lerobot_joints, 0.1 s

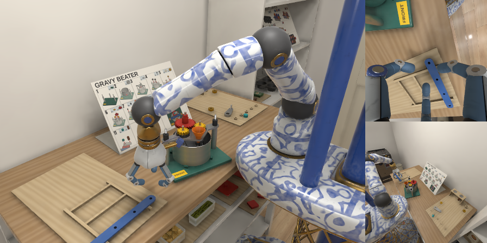R joints -92 44 -37 88 19 59 -76, 292 449 975, 12 -12 -99, -61 78 -16, 49, tips 0 -33 133, 28 16 133, -28 16 134. Torso joints 586. Base. Camera -210 878 1526, 59 -66 -47, -75 -66 0
{"j1.pos": -91.8, "j2.pos": 44.0, "j3.pos": -37.4, "j4.pos": 88.2, "j5.pos": 18.7, "j6.pos": 58.7, "j7.pos": -76.3, "grip.pos": 34, "thumb_x.pos": 0.0, "thumb_y.pos": -32.6, "thumb_z.pos": 133.0, "index_x.pos": 27.9, "index_y.pos": 16.2, "index_z.pos": 133.0, "middle_x.pos": -27.7, "middle_y.pos": 16.0, "middle_z.pos": 133.6, "t1.pos": 585.6, "forward.pos": 0.0, "left.pos": 0.0, "turn_left.pos": 0.0}

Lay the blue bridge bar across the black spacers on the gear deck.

{"j1.pos": -87.1, "j2.pos": 50.1, "j3.pos": -33.7, "j4.pos": 77.7, "j5.pos": 23.6, "j6.pos": 61.0, "j7.pos": -75.2, "grip.pos": 34, "thumb_x.pos": 0.0, "thumb_y.pos": -32.5, "thumb_z.pos": 133.7, "index_x.pos": 27.7, "index_y.pos": 16.0, "index_z.pos": 133.7, "middle_x.pos": -27.9, "middle_y.pos": 16.2, "middle_z.pos": 133.7, "t1.pos": 585.5, "forward.pos": 0.1, "left.pos": 0.1, "turn_left.pos": 0.0}
